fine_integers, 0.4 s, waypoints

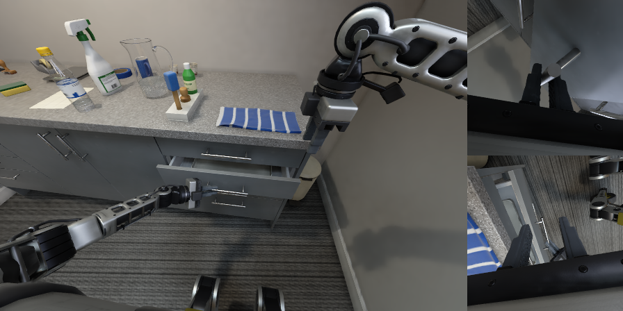R 424 -132 385, 0 0 -100, -100 -1 0, 38. L 469 145 34, 51 -76 -41, 64 1 77, 12. Base. Head 8 46. Camera 120 11 630, 69 10 -72, 14 -99 0
42429,-13203,38454,22260,-22111,12,3831,46950,14511,3450,16748,10900,152,1178,0,0,0,1379,8034

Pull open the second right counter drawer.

42408,-13184,38445,22265,-22109,27,3831,34307,14590,3371,16871,10876,38,17,-1,-2,0,1372,8030
